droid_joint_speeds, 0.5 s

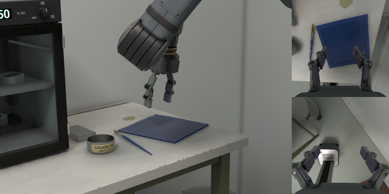R joints 49 0 44 0 -93 0, 641 -216 889, 0 0 -100, 0 -100 0, 106. L joints -7 39 107 28 -90 59, 427 400 854, 14 16 -98, 76 -65 0, 70. Torso joints 780. Camera -960 295 1213, 96 10 -24, 10 -100 -2

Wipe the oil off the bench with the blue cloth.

[0.00, 0.00, -0.01, 0.00, 0.00, 0.00, 0.00, 0.04, -0.17, -0.11, -0.15, 0.04, -0.09, 0.34, 0.000]
